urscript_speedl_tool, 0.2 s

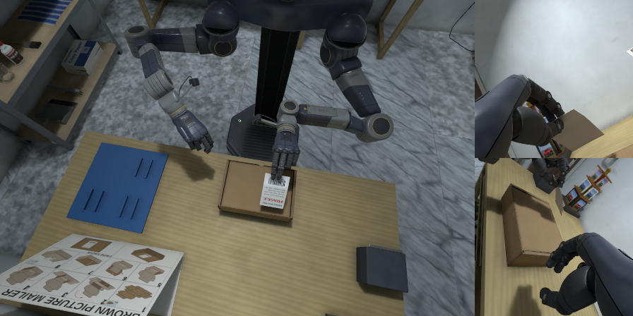R -134 713 350, 9 97 -21, 70 -21 -68, 30, tips 15 24 124, 24 69 125, 6 70 125, -10 41 66, -21 39 60. L 105 674 224, -15 47 -87, 8 88 46, 0, tips 15 -41 124, 24 -52 125, 7 -52 125, -10 -42 56, -22 -41 51. Base. Camera 1668, -2 92 39, 100 2 0

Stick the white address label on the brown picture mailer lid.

speedl(in_tool([-0.001, -0.002, 0.000, 0.00, 0.00, 0.00]), a=5) # right
rq_move(174) # right
set_thumb([0.000, 0.000, 0.000]) # right
set_index([0.000, 0.000, 0.000]) # right
set_middle([0.000, 0.000, 0.000]) # right
set_ring([0.000, 0.000, 0.000]) # right
set_little([0.000, 0.000, 0.000]) # right
speedl(in_tool([0.195, 0.019, -0.037, 0.00, 0.00, 0.00]), a=5) # left
rq_move(255) # left
set_thumb([0.000, 0.000, 0.000]) # left
set_index([0.000, 0.000, 0.000]) # left
set_middle([0.000, 0.000, 0.000]) # left
set_ring([0.000, 0.000, 0.000]) # left
set_little([0.000, 0.000, 0.000]) # left
set_base([0.000, 0.000, 0.00])
